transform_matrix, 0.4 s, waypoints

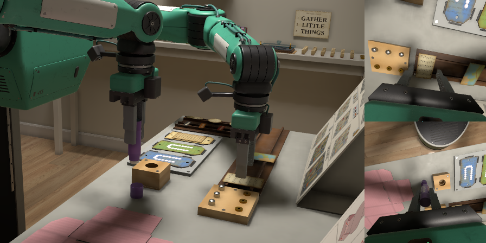R 469 -257 116, 0 0 -100, 1 100 0, 23. L 659 -132 42, 0 1 -100, 0 100 1, 61. Base. Camera 814 -1004 393, -31 91 -29, 94 33 5
right matrix: -1.000 0.006 -0.003 0.469 0.006 1.000 -0.003 -0.257 0.003 -0.003 -1.000 0.116; gripper: 0.023
left matrix: -1.000 -0.002 0.005 0.659 -0.002 1.000 0.006 -0.132 -0.005 0.006 -1.000 0.042; gripper: 0.061
base: 0.000 0.000 0.000

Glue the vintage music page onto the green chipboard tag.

right gripper: 0.012
left matrix: -1.000 0.007 0.003 0.660 0.007 1.000 -0.001 -0.133 -0.003 -0.001 -1.000 0.019
